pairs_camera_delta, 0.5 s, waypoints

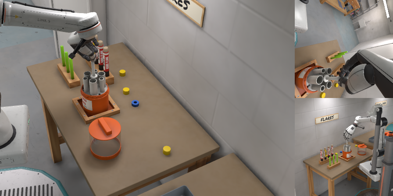R -240 -173 1575, 31 48 82, -73 -42 53, 3, tips 22 56 175, 30 79 177, 5 81 178, -18 76 173, -39 79 155. Camera 1192, 5 -76 -65

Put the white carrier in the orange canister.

position x=-3 y=+34 z=+29 rotation rx=+0.1 ry=+0.1 rz=+0.0 grip=-3 thumb thumb_x=-3 thumb_y=+8 thumb_z=-3 index index_x=+0 index_y=-3 index_z=-1 middle middle_x=+1 middle_y=-7 middle_z=-3 ring ring_x=+0 ring_y=+0 ring_z=+0
